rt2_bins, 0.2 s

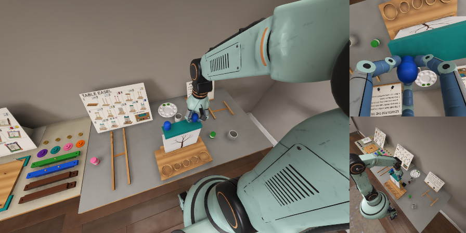R 336 -6 1106, -1 -1 -100, 67 74 -2, 28, tips 0 -22 147, 18 11 147, -19 11 146. Base. Head -17 53. Camera 40 188 1562, 58 -18 -79, -30 -96 0

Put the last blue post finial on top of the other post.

0 128 128 129 128 128 128 194 128 125 128 132 130 128 124 130 128 128 128 128 128 128
